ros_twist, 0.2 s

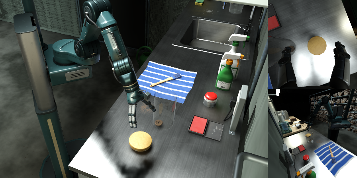R 272 -469 145, 21 -43 -88, -90 -43 0, 106, tips 0 -64 122, 10 63 123, -10 63 123. Camera -55 -1186 918, 29 73 -62, 93 -37 0

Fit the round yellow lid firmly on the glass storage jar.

twist: {linear: {x: -0.020, y: -0.014, z: -0.049}, angular: {x: -0.04, y: 0.01, z: -0.08}}
gripper: {position: 0.106}
thumb: {thumb_x: 0.000, thumb_y: 0.000, thumb_z: 0.000}
index: {index_x: 0.000, index_y: 0.000, index_z: 0.000}
middle: {middle_x: 0.000, middle_y: 0.000, middle_z: 0.000}
